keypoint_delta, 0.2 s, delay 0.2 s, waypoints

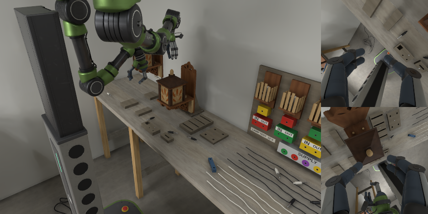R 57 473 1454, 9 97 -24, 33 -25 -91, 55, tips 0 -36 145, 12 36 147, -12 36 146. L -170 596 1392, -34 93 16, 89 37 -26, 44, tips 0 31 145, 12 -30 146, -12 -30 146. Base. Camera 1711, -1 50 87, 100 3 0

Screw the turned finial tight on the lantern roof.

done
